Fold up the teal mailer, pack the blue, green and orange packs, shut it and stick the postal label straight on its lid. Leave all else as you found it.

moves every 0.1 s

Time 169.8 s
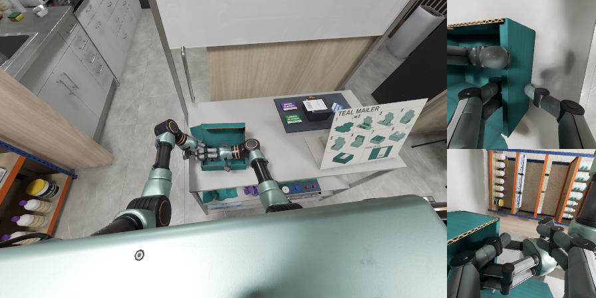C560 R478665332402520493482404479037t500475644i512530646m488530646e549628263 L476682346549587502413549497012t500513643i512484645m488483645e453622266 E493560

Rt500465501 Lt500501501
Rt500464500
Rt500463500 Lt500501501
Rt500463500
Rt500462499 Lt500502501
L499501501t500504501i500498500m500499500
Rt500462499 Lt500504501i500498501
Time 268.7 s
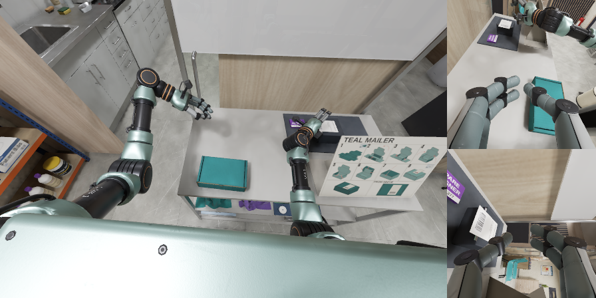C558 R613635374572515567511401510026t500478645i512521647m488521647e565628254 L488621365583556491499486401005t500512646i512490647m488490646e437611293 E504558

hold
hold
R499499498
hold
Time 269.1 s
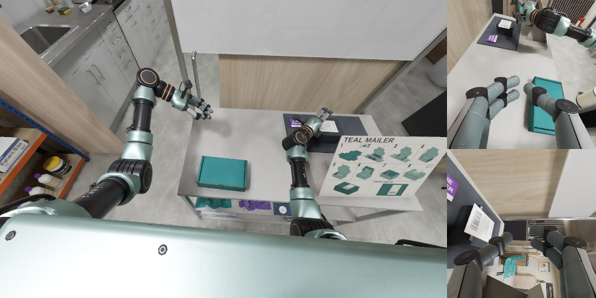C558 R614635375574513566510401509026t500478645i512521647m488521647e565628256 L488621365583556491499486401005t500512646i512490647m488490646e437612293 E504558

hold
R500503500e500503502 L500503500e501502502
R500509499e500510502 L500509499e501509502
R500516499e500517502 L500516498e501517501
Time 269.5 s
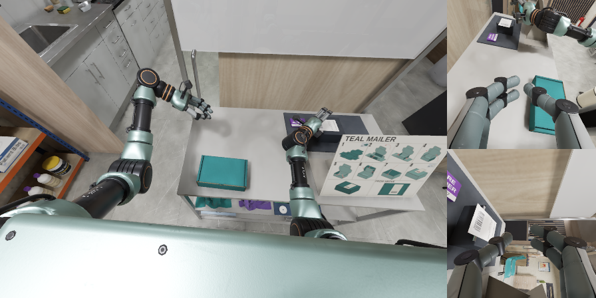C558 R614635375574513566510401509026t500478645i512521647m488521647e565627256 L487622365583556491499486401005t500512646i512490647m488490646e437610293 E504558

R500522499e500520502 L500522498e501521501
R500525499e500520502 L500525499e501521500
R500524499e500521501 L500524499e501521501
R500520499e500521501 L500520499e501520501
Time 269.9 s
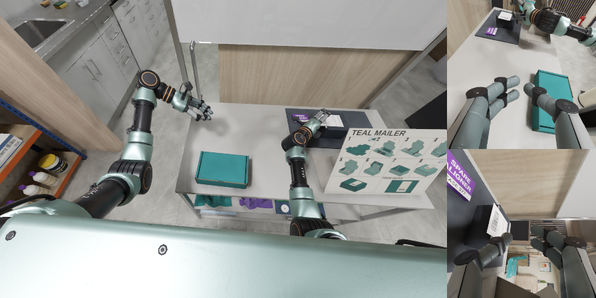C558 R614637375574513566510401509026t500478645i512521647m488521647e565628256 L487623365583556491499485401005t500512646i512490647m488490646e437612293 E504558

R500519499e500520502 L500519499e501520502
R500519498e500520502 L500520499e501519501
R500518499e500520502 L500519499e501519501
R500519499e500520502 L500519499e501519501
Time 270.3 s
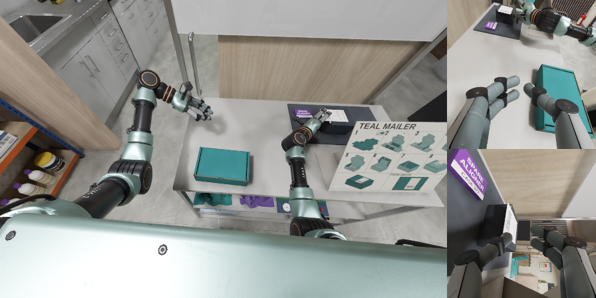C558 R614637375574513566510401509026t500478645i512521647m488521647e565628256 L488623365583556491499486401005t500512646i512490647m488490646e437612293 E504558

R500519499e500520502 L500518499e501519502
R500518499e500520501 L500517499e500519502
R500514499e500521502 L500514498e500519502
R500507499e500513502 L500507498e500512502
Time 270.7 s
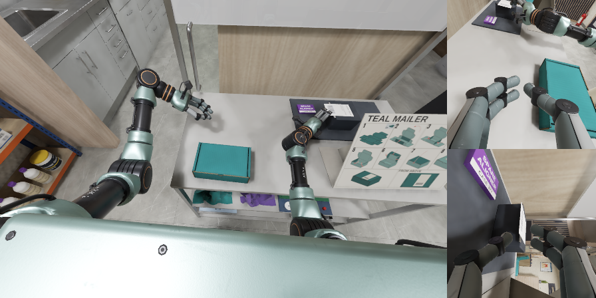C558 R614636375574513566510401509026t500478645i512521647m488521647e565628256 L488622365583556491499486401005t500512646i512490647m488490646e437612293 E504558

hold
hold
hold
hold
hold
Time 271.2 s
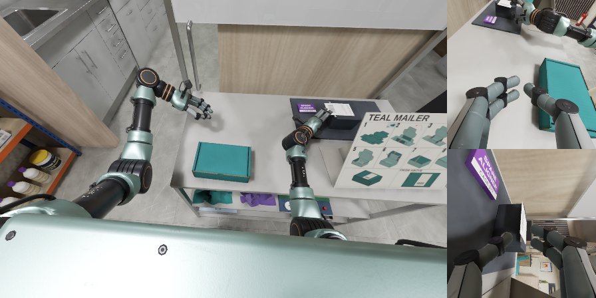C558 R614635375574513566510401509026t500478645i512521647m488521647e565628256 L488621365583556491499486401005t500512646i512490647m488490646e437612293 E504558

E490500
L500499499 E465500
E431500
E401500
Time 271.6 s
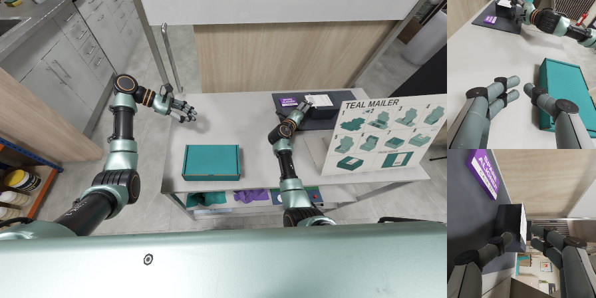C558 R588635391561513578508401511026t500478645i512521647m488521647e560628266 L465621360583556506516486402005t500512646i512490647m488490646e428611281 E495558

E385500
R501499499 E389500
E411500
E445500
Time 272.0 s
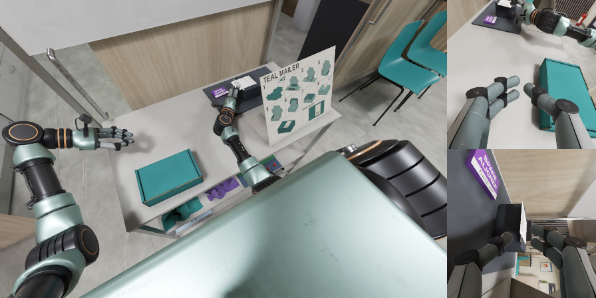C558 R511635412521513597503401513026t500478645i512521647m488521647e540628287 L414621330572556541557486419005t500512646i512490647m488490646e415611243 E469558

hold
hold
hold
hold
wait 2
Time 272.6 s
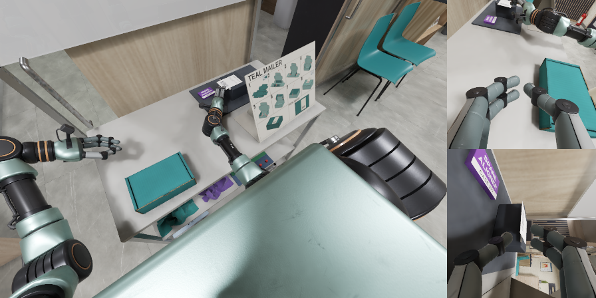C558 R501635412516513598502401513026t500478645i512521647m488521647e537628289 L409621325570556545561486422005t500512646i512490647m488490646e414611238 E466558

R503500508
R505501517
R505502521
R505503521499500500500
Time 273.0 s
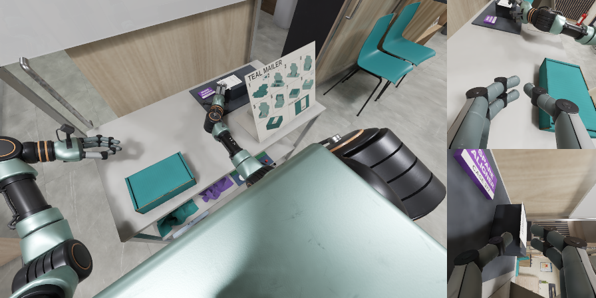C558 R502636417516513598502401513026t500478645i512521647m488521647e538626295 L409621325570556545561486422005t500512646i512490647m488490646e414611238 E466558

R505502520
R506501519
R504500511500501500500
hold
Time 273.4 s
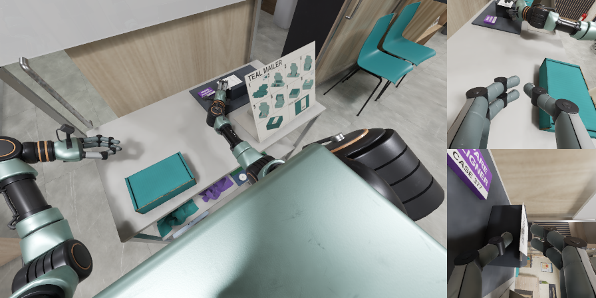C558 R504637426517514598502401514026t500478645i512521647m488521647e538623301 L409621325570556545561486422005t500512646i512490647m488490646e414611238 E466558

hold
Rt500504500i500496500m500496500
Rt500505500i500495500m500495500
Rt500505500i500495500m500495500
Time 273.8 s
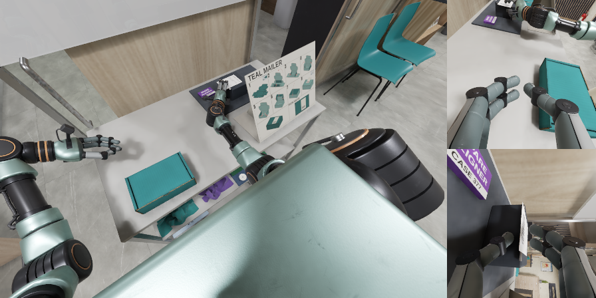C558 R504637426517514598502401514021t500481645i512518647m488518647e538623302 L409621325570556545561486422005t500512646i512490647m488490646e414612238 E466558

Rt500505500i500495500m500495500
Rt500505500i500495500m500495500
Rt500505500i500495500m500495500
Rt500505500i500495500m500495500
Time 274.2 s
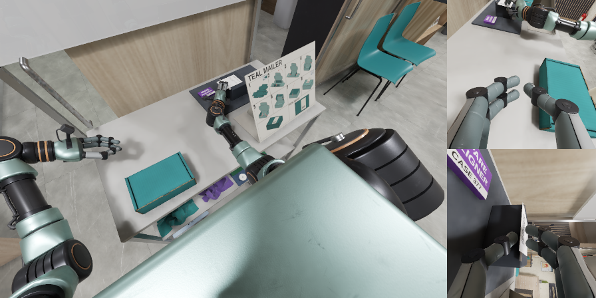C558 R504637426517514598502401514011t500486645i512514647m488514647e538623301 L409621325570556545561486422005t500512646i512490647m488490646e414611238 E466558

Rt500505500i500495500m500495500
Rt500505500i500495500m500495500
Rt500505500i500494500m500495500
Rt500502499i500498499m500498499
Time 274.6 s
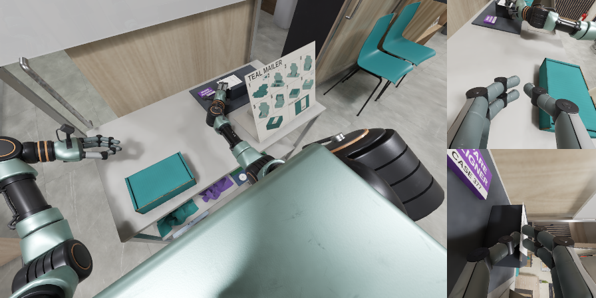C558 R504637426517514598502401514000t500492646i512508647m488508647e538623301 L409621325570556545561486422005t500512646i512490647m488490646e414611238 E466558

Rt500510495i500492496m500492496
Rt500518489i500486492m500486492
Rt500523487i500482491m500482491
Rt500522487m500483492
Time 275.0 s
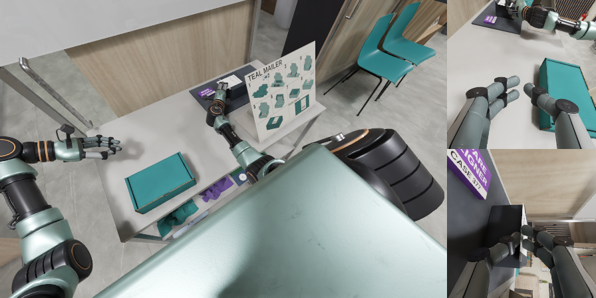C558 R504637426517514598502401514000t500493644i512507646m488506646e538623301 L409621325570556545561486422005t500512646i512490647m488490646e414611238 E466558

L498499497
R500494498t500520488 L487501491
R500487498 L477503485500500501500
R500472498 L481502487
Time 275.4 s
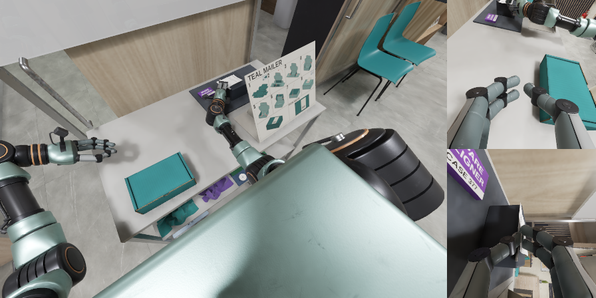C558 R504635426517514598502401514000t500495644i512506646m488506646e538623301 L404622322570556545561486422005t500512646i512490647m488490646e411611235 E466558

R499462497500499500500m500484492
R496465492500495500500
R492476484500490500500t500514492i500489494m500488494
R487488476500486500500t500512494i500490495m500489495
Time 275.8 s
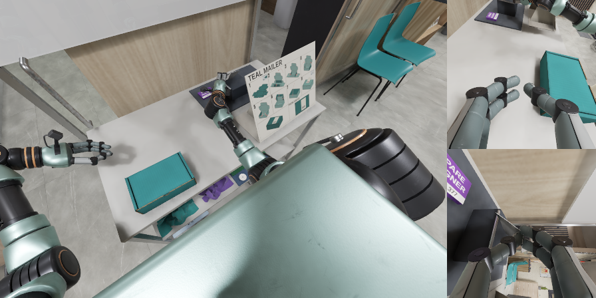C558 R502622422509514599501401514000t500495644i512505646m488506646e541625299 L402623321570556545561486422005t500512646i512490647m488490646e410610235 E466558

R483495471500483500500t500513493i500489494m500488494 L501499499
R481499469500482500500t500515491i500486493m500486493
R481499469500481500500t500518490i500485492m500485492
R481499469501481501500t500519489i500484492m500484492
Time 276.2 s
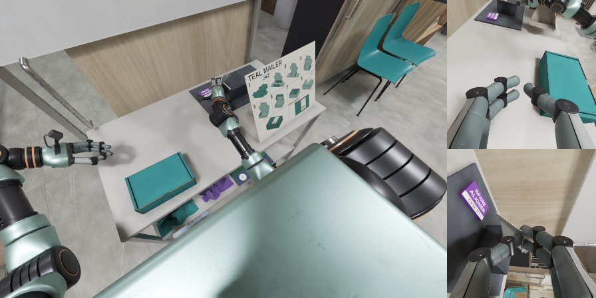C558 R493621409484515598497401515000t500495644i512505646m488506646e548629289 L402623321570556545561486422005t500512646i512490647m488490646e410610235 E466558

R482499470501481501500
R482500470500481500500
R482499470500481500500
R482499470500481500500
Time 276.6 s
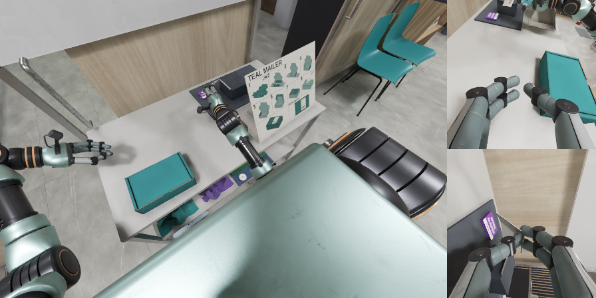C558 R486621398461515591494401513000t500496643i512506646m488505646e555630281 L402623321570556545561486422005t500512646i512490647m488490646e410610235 E466558

R482500471500481500500
R481500470500481500500
R481499471500481500500
R482500471500481500500
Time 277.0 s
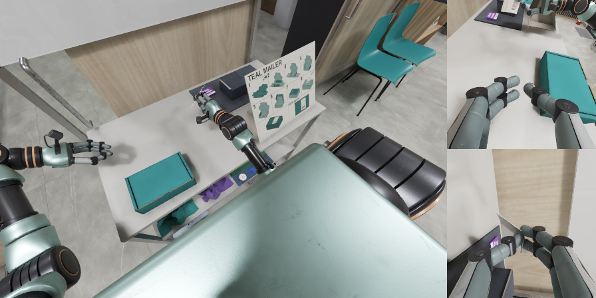C558 R477620385438514577491401511000t500496643i512506646m488505646e561630278 L402623321570556545561486422005t500512646i512490647m488490646e410610235 E466558

R481499471500481500500
R481500471500481500500
R481500470500481500500
R481500470499481500500
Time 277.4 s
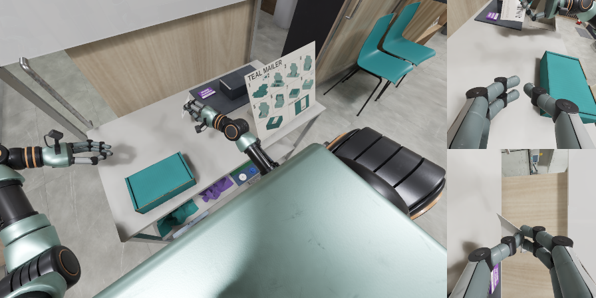C558 R467620370418514555488401508000t500496643i512506646m488505646e563630277 L402623321570556545561486422005t500512646i512490647m488490646e410610235 E466558

R480499471499480500500
R480499471500480500500t500517490i500483491m500484491
R481499471500481500500
R480500471500481500500
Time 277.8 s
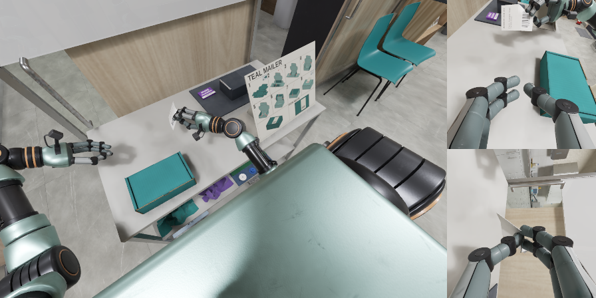C558 R459620359407514533486401505000t500496643i512505646m488505645e560630278 L402623321569556545561486422005t500512646i512490647m488490646e410610235 E466558

R480500471500481500500
R480499471500481500500
R480499470499481500500
R480499471500481500500
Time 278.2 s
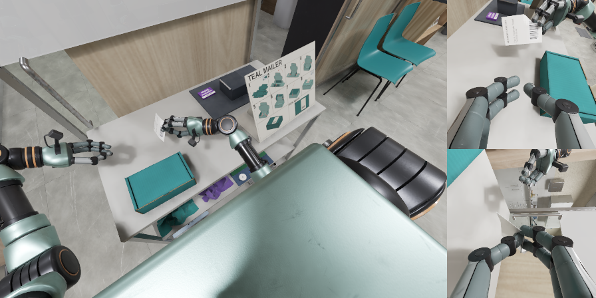C558 R449620344401514503486401501000t500496643i512505646m488505645e552631279 L402623321569556545561486422005t500512646i512490647m488490646e410610235 E466558

R479499471500481500500
R479499471500481500500
R482499473500482500500
R489499483500488500500t500515492i500485492m500486493
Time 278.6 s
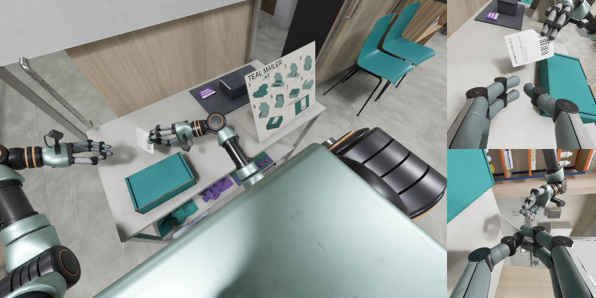C558 R441620332403514480487401497000t500496643i512505646m488505645e541630281 L402623321569556545561486422005t500512646i512490647m488490646e410610235 E466558

R497499494t500514493i500486493
Rt500512494i500487494m500488495
Rt500511494i500488494m500489495
hold
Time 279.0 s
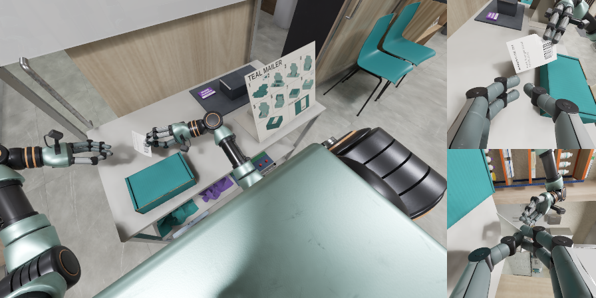C558 R439620329405514473487401496000t500495644i512506646m488505646e539629281 L402623321569556545561486422005t500512646i512490647m488490646e410610235 E466558

hold
R500500500
hold
hold
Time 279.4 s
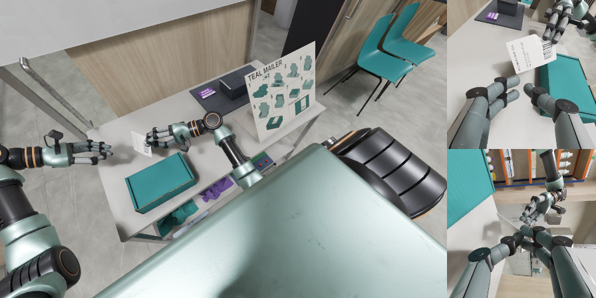C558 R439621330405514473486401496000t500495644i512506646m488505646e539629281 L402623321570556545561486422005t500512646i512490647m488490646e410610235 E466558

R501499500
hold
hold
R497499503492501500500 L495499511
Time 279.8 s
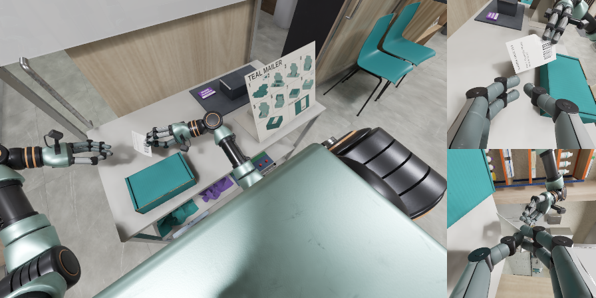C558 R439620330405514473486401498000t500495644i512506646m488505646e539629281 L402623321570556545561486422005t500512646i512490647m488490646e410610235 E466558

R494499506485503501500 L489498522
R492499508483504501500 L486498526
R492499508482503501500 L487498524
R493499507482503501500 L493498514
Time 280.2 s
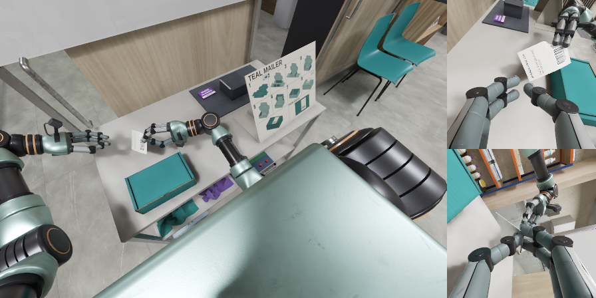C558 R436620333404507474488403521000t500495644i512506646m488505646e537629283 L396622331570556544561486422005t500512646i512490647m488490646e407601245 E466558

R493498507482504501500 L498498504
R493498507483504502500
R492498507483503502500
R492499507482503501500
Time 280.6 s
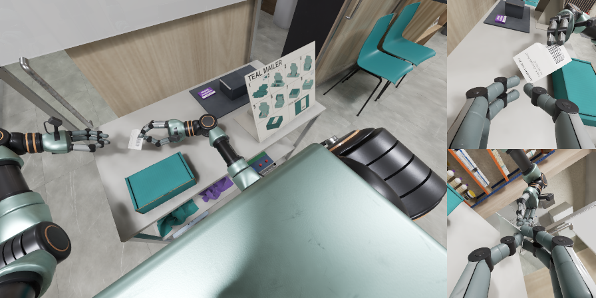C558 R432620337402498479492413549000t500495644i512506646m488505646e535628284 L396622332570556545561486422005t500512646i512490647m488490646e407600246 E466558

R492499508482504501500
R493499507482504501500
R493498507482503501500
R492498507482503501500
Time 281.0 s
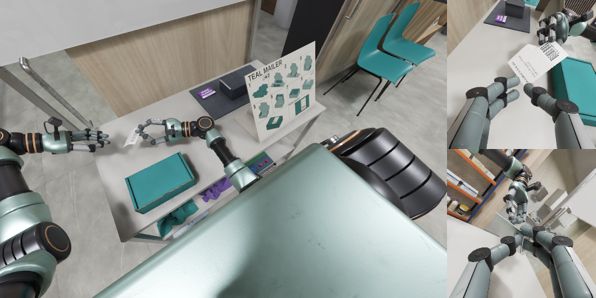C558 R429620340401492485495428569000t500495644i512506646m488505646e533628284 L396622332570556545561486422005t500512646i512490647m488490646e407600246 E466558

R493499506484503501500
R496499504490502501500
hold
R501499499500501500500
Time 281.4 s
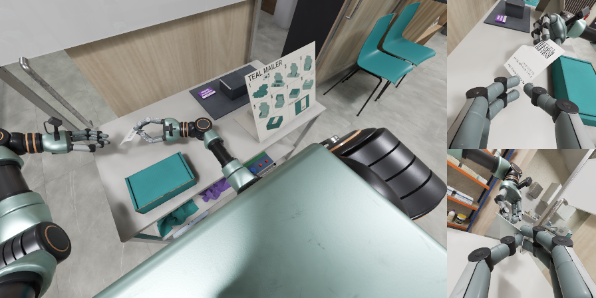C558 R426619342401489489498439579000t500495644i512506646m488505646e531627284 L396622332570556545561486422005t500512646i512490647m488490646e407600246 E466558

R501499499
hold
hold
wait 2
R502498499t500511495m500488494
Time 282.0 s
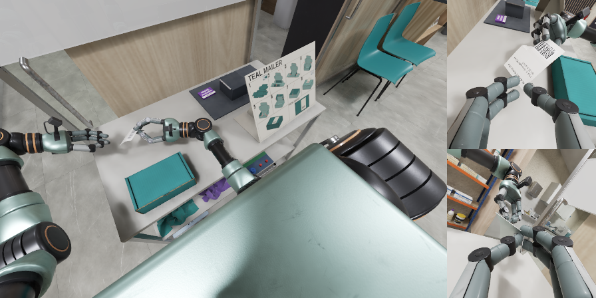C558 R426619342401489489498439579000t500495644i512506646m488505646e531627284 L396622332570556545561486422005t500512646i512490647m488490646e407600246 E466558

hold
hold
hold
B499502498
B496508491
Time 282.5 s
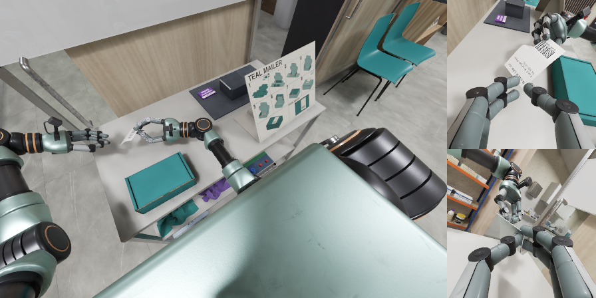C558 R426619342401489489498439579000t500495644i512506646m488505646e531627283 L396622332570556545561486422005t500512646i512490647m488490646e407600246 E466558

B492516481
B487525471
R499498496 B483534463
B480541455
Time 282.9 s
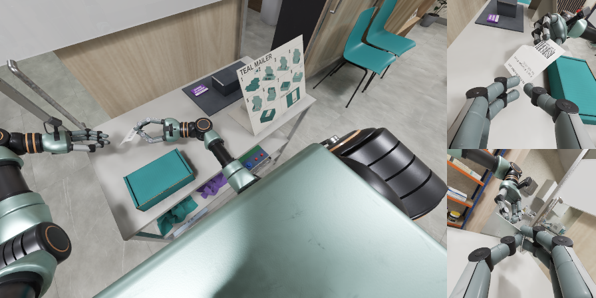C559 R426619342401489489498439579000t500495644i512506646m488505646e531627282 L396622332569556545561486422005t500512646i512490647m488490646e406600245 E466558

B478547447
B476552441
R500500500 B474558435
B473560433
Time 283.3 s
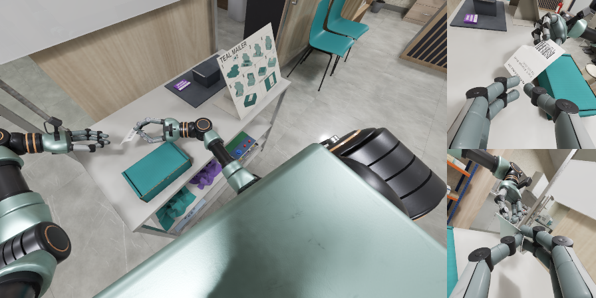C558 R426619342401489489498439579000t500495644i512506646m488505646e530627279 L395622332569556545561486422005t500512646i512490647m488490646e405600245 E466558

B472563431
B471565428
B472564429
B473560433
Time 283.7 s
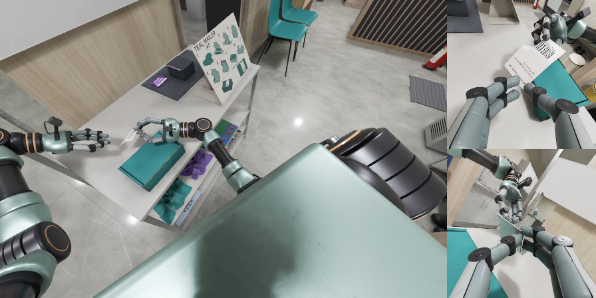C558 R426619342401489489498439579000t500495644i512506646m488505646e531627284 L396622333570556545561486422005t500512646i512490647m488490646e407600247 E466558

B474558435
B476554439
B478547447
B481540455
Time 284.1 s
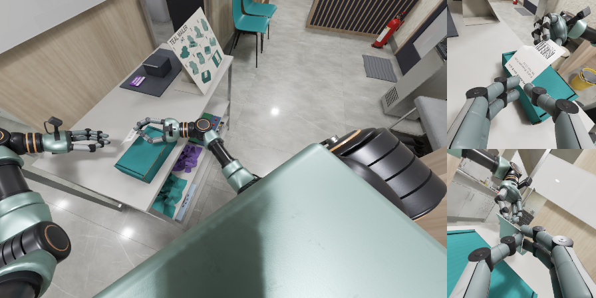C558 R426619342401489489498439579000t500495644i512506646m488505646e531627282 L396622333570556545561486422005t500512646i512490647m488490646e406599247 E466558

B484534461
B488524472
B491516481
B496508491
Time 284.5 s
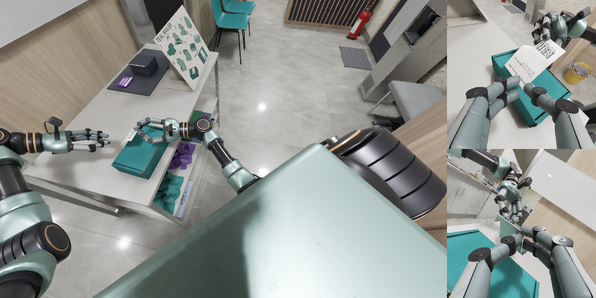C558 R427619343401490489498439579000t500495644i512506646m488505646e531627284 L396622333570556545561486422005t500512646i512490647m488490646e407600247 E466558

hold
hold
hold
hold
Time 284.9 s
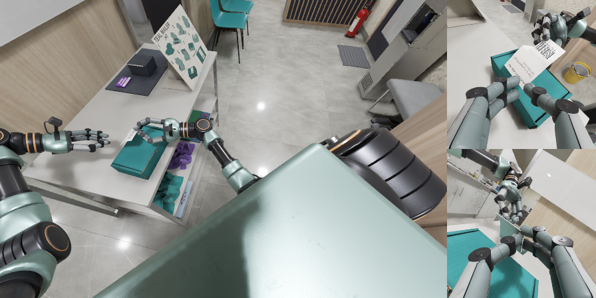C558 R426619342401489489498439579000t500495644i512506646m488505646e531627283 L396622332570556545561486422005t500512646i512490647m488490646e407600246 E466558

hold
E504500
E523500
E554500
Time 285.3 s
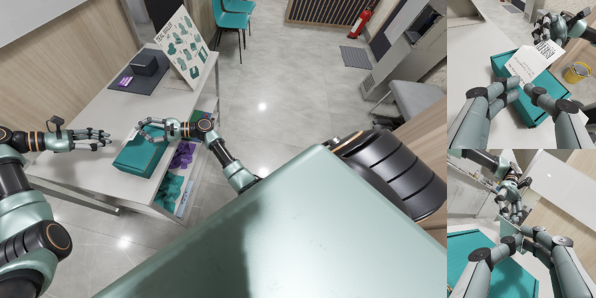C558 R429619344401489492500439579000t500495644i512506646m488505646e532627283 L398622335571556543559486421005t500512646i512490647m488490646e407600249 E467558

E586500
E609500
E613500
E599500
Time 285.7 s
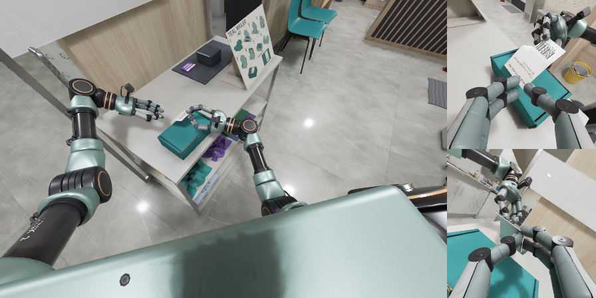C558 R479619365406489532531439573000t500495644i512506646m488505646e550627268 L447622369582556512523486404005t500512646i512490647m488490646e421600286 E490558

E568500
hold
hold
hold
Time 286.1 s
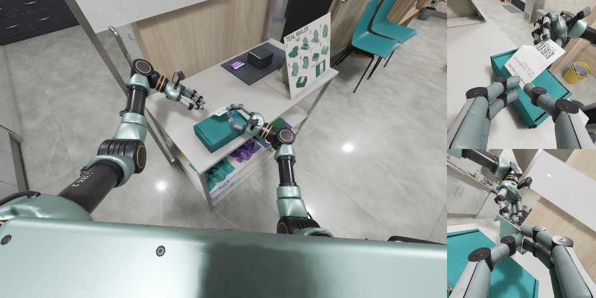C558 R510619367416489552547439564000t500495644i512506646m488505646e556627256 L480622378582556493501486401005t500512646i512490647m488490646e435600303 E504558

hold
hold
hold
R506509502500501500500
R511518504500503500500
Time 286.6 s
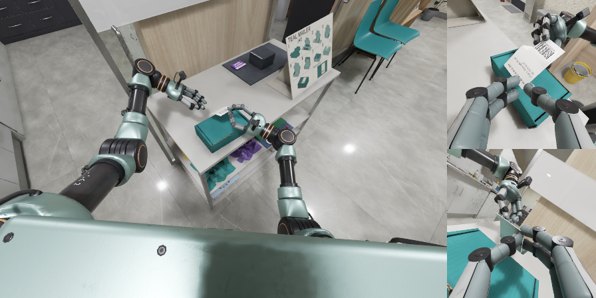C558 R511621367416489553548439563000t500495644i512506646m488505646e557627256 L480622378582556492500486401005t500512646i512490647m488490646e436600304 E504558

R511519503498503498500
R507516500495501497500
R505514497493500496500
R504513496493500495500
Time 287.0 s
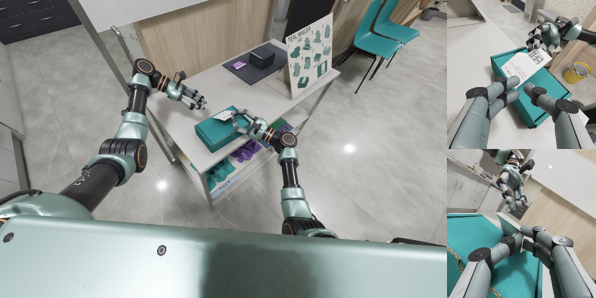C558 R515629368417496556547441566000t500495644i512506646m488505646e560628256 L480622378582556492500486401005t500512646i512490647m488490646e436600304 E504558

R502507497
R501502499
hold
hold
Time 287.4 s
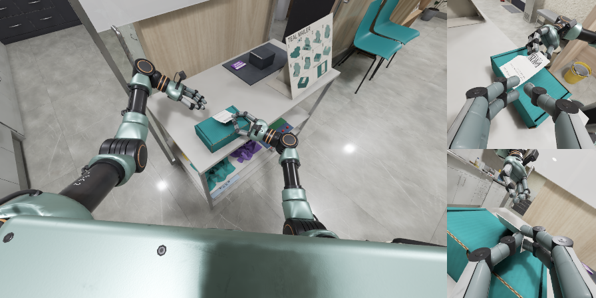C558 R515631368417500556545442568000t500495644i512506646m488505646e560628256 L480622378582556492500486401005t500512646i512490647m488490646e436600304 E504558

R500498499
hold
hold
R500498499
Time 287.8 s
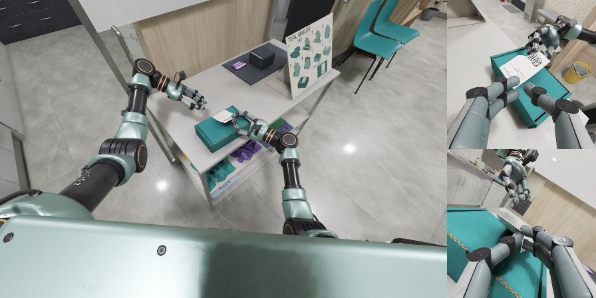C558 R515631368417500556545442568000t500495644i512506646m488505646e560628255 L480622378582556492500486401005t500512646i512490647m488490646e436600304 E504558

hold
hold
hold
L519500501501500508500
